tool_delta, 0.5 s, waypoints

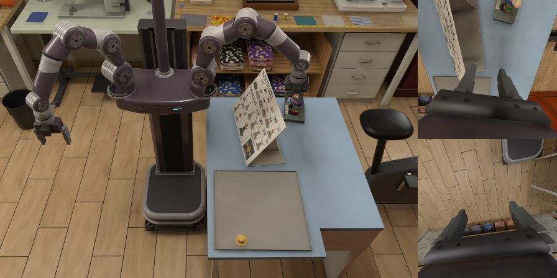R -626 1126 976, 0 100 0, 100 0 1, 94. L 394 1067 1189, 4 100 8, 99 -3 -14, 48. Base. Camera 1374, 1 75 66, 100 -1 0

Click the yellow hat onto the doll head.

R500500500500500500500 L328452483500488493500 B500500500
